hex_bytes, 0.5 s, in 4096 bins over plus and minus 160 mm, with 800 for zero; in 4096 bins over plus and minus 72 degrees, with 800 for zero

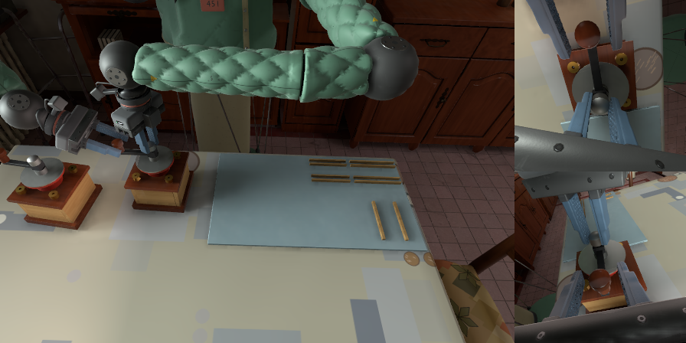R -321 536 550, 90 43 -5, -6 1 -100, 46. L -245 528 545, 0 100 0, 44 0 90, 23. Base. Camera 716, 2 75 66, 100 -3 0

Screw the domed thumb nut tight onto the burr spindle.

7FD7FB7FE800800800D047FD8048077FB801BC7E5D800800800
